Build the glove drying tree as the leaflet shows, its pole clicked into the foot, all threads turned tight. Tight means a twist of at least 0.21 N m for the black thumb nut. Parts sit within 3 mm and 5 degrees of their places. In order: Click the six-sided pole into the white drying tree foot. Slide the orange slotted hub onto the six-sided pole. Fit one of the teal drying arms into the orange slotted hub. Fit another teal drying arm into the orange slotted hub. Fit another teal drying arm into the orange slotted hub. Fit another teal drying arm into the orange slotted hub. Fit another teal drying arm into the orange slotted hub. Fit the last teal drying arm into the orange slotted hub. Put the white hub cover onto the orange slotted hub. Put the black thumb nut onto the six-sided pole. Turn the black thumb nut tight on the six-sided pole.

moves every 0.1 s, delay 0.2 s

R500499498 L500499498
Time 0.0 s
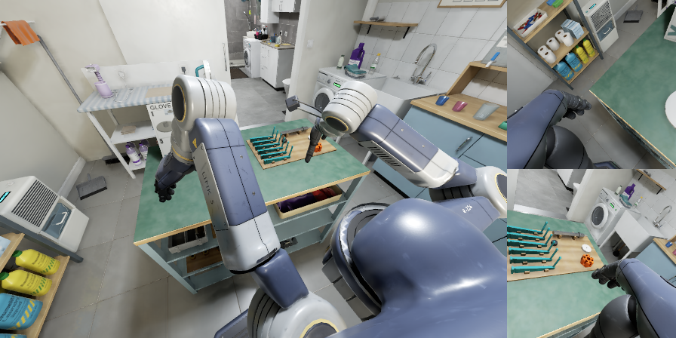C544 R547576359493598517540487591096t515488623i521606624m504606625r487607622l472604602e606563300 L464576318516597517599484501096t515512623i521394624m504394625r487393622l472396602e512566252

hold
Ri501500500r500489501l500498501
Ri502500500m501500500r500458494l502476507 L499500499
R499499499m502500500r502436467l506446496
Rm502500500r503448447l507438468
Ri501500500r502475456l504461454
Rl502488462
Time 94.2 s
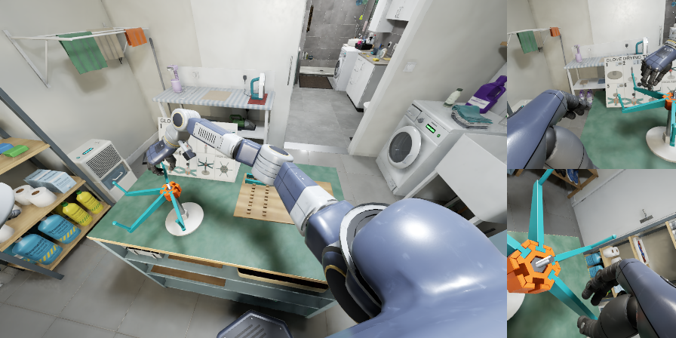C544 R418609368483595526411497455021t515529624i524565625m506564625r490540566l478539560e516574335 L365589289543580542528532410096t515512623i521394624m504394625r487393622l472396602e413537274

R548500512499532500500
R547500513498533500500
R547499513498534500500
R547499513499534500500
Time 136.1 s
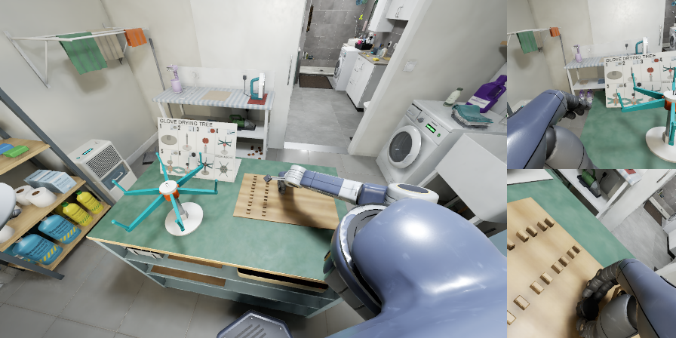C544 R536659384500600500499500600026t515526625i524566626m506567626r490540566l479539559e596585309 L365588290543580542528532410096t515512623i521394624m504394625r487393622l472396602e412537274

Rt501514496i499493498m500493497r500500497
R500497499i499492498m500491497r500500497l501501497
R500493499r500500497
R499486498500499500500t500514496r500500497l500500498
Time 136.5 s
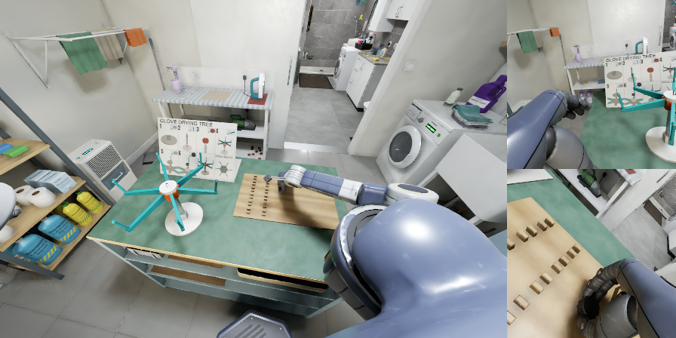C544 R536659384500600500499500600024t516529624i524567625m506568625r490540563l479539557e596585309 L365588290543580542528532410096t515512623i521394624m504394625r487393622l472396602e412537274

R496478497500498500500r500500497l500500498e503485504
R488470495500493500500e503478507
R476464492500486500500
R467459489500480500500r499501498l500501499
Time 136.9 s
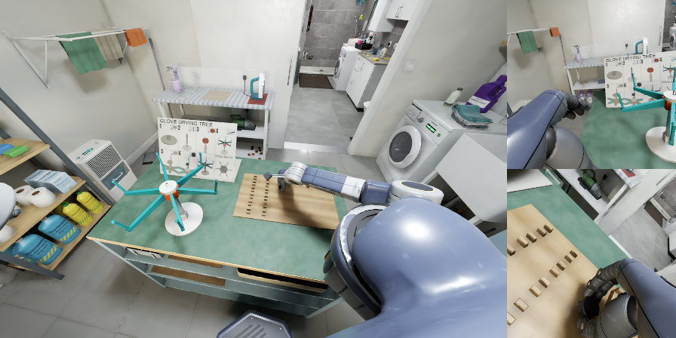C544 R535653384500600500497500600023t516528624i524566625m506567625r491540559l479539554e597582310 L365588290543580542528532410096t515512623i521394624m504394625r487393622l472396602e412537274

R462456486500477500500
R461455485499476500500e494466514
R460455486499475500500r500501499l500501499e491466515
R460455486500475500500e489473515
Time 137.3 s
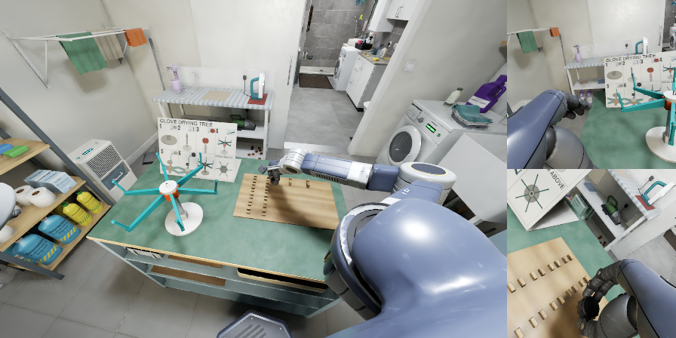C544 R522636379500600500470500595023t515528624i524566625m506567625r490541557l479540552e597570314 L365588290543580542528532410096t515512623i521394624m504394625r487393622l472396602e412537274

R460456486500476501500e486478514 Le500500500
R461456486500476501500r500502499
R461455486500476500500
R459459485500475500500
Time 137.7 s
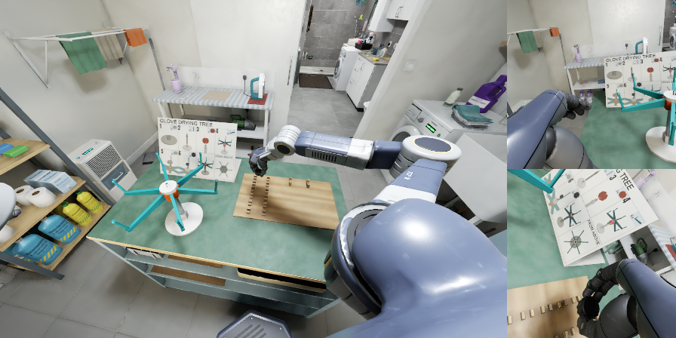C544 R504617373500600500437500578023t515528624i524566625m506567625r490541557l478541551e592557320 L365588290543580542528532410096t515512623i521394624m504394625r487393622l472396602e412537274

R457467485500474500500e471497521
R455478484500472500500e466500522
R451489483500470500500e460507523
R449496482500469500500e453513523
